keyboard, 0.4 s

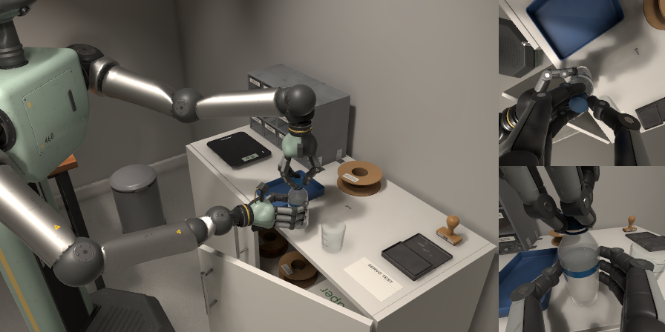R 93 748 969, 89 16 43, 43 0 -90, 50, tips 0 -36 145, 23 31 146, 0 32 146, -23 31 146. L 103 669 978, 0 100 -2, 100 0 -8, 23, tips 0 16 144, 23 -3 142, 0 -24 147, -23 -10 145. Camera 1621, -3 53 85, 100 5 0

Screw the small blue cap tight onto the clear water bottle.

R> a1 s1 z3 thumb 0 -10 0 index 0 6 0 middle 0 7 0 ring 0 6 0 L> d1 r1 z3 thumb 0 8 2 index 0 -2 0 middle 0 -10 1 ring 0 -3 1
